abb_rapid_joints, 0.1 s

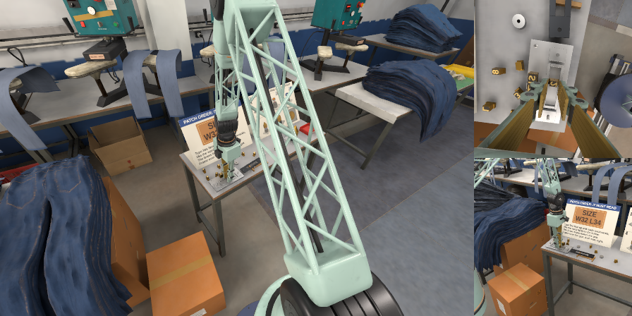R joints 10 49 116 0 15 -110, 705 -120 864, 0 0 -100, -99 -16 0, 23. Torso joints 225. Camera 53 171 1660, 65 -34 -68, -47 -88 0
MoveAbsJ [10.2,49.1,115.9,0.4,15.0,-109.8], vmax, fine, tool0;
g_MoveTo 22.8;
Set_torso [225.0];

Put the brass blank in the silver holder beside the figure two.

MoveAbsJ [10.2,48.3,116.0,0.4,15.7,-109.8], vmax, fine, tool0;
